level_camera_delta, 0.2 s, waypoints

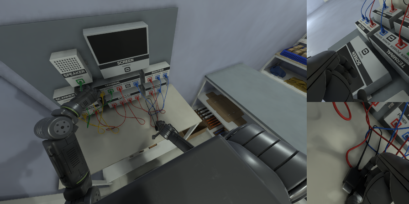R 41 728 310, 3 100 1, -29 0 96, 22, tips 13 15 90, 14 62 91, 5 37 59, -8 33 53, -17 32 48. L -294 337 326, -46 18 87, -88 0 -47, 14, tips 14 -21 90, 14 -58 91, 5 -37 62, -8 -34 55, -18 -33 50. Base. Head -25 52. Camera 1576, 0 79 61, 100 0 0

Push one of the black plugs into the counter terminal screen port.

R505500503500500500485t500502500i500497500m500501495r500501496l500501497 L501501500500500500501t500500500i500500500m500500500r500499499l500500500 B500500500
